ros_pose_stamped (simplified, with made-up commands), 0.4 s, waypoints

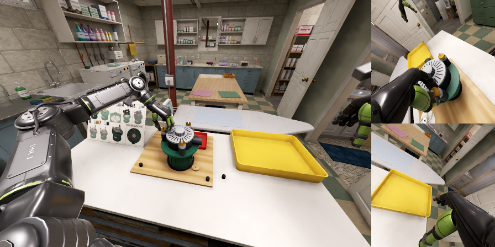R 577 -238 1209, -1 0 -100, 100 -4 -1, 96, tips 15 -12 123, 21 106 124, 4 106 125, -13 107 122, -28 104 102. L 480 362 1078, 0 0 -100, -28 96 0, 19, tips 15 -30 124, 24 -64 125, 6 -64 125, -10 -40 65, -21 -39 59. Base. Camera 102 43 1425, 74 39 -55, 47 -88 0
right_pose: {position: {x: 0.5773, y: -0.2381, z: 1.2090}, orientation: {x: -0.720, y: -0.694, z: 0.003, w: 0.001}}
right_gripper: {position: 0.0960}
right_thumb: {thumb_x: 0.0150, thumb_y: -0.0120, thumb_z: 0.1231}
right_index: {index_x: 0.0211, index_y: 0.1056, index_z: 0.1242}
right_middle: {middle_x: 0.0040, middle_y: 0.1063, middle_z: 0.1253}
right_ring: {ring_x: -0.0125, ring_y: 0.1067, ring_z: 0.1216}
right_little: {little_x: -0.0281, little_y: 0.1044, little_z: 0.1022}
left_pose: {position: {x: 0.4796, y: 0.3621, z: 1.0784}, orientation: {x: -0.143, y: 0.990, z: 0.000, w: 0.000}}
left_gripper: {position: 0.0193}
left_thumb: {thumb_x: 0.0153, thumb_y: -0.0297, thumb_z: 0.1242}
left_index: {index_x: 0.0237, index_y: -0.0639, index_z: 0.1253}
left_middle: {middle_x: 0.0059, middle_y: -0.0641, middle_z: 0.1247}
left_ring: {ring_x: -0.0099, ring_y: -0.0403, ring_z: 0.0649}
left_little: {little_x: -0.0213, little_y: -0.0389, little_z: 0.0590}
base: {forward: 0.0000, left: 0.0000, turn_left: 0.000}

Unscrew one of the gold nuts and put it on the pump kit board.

right_pose: {position: {x: 0.5776, y: -0.2379, z: 1.2091}, orientation: {x: -0.720, y: -0.694, z: 0.003, w: 0.002}}
left_pose: {position: {x: 0.4793, y: 0.3619, z: 1.0775}, orientation: {x: -0.187, y: 0.982, z: 0.004, w: -0.004}}
left_gripper: {position: 0.0030}
left_thumb: {thumb_x: 0.0159, thumb_y: -0.0471, thumb_z: 0.1194}
left_index: {index_x: 0.0225, index_y: -0.0546, index_z: 0.1227}
left_middle: {middle_x: 0.0061, middle_y: -0.0568, middle_z: 0.1218}
left_ring: {ring_x: -0.0099, ring_y: -0.0403, ring_z: 0.0607}
left_little: {little_x: -0.0209, little_y: -0.0395, little_z: 0.0549}
base: {forward: -0.0001, left: -0.0001, turn_left: 0.000}
